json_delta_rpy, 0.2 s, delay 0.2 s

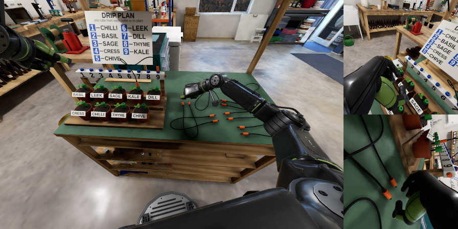R 616 -230 32, 53 -6 -85, 10 99 0, 13, tips 17 27 106, 17 67 108, 7 44 74, -10 40 66, -21 39 60. L 563 254 324, 58 -40 -71, -57 -82 0, 11, tips 17 -29 106, 17 -66 108, 7 -43 74, -10 -41 66, -21 -39 59. Base. Camera 101 -17 492, 65 -14 -74, -21 -98 0

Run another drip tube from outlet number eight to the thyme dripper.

{"right": {"position": {"x": -2.5, "y": -1.1, "z": -3.6}, "rotation": {"roll": 0.0, "pitch": 0.0, "yaw": -0.7}}, "left": {"grip": 0.12}}
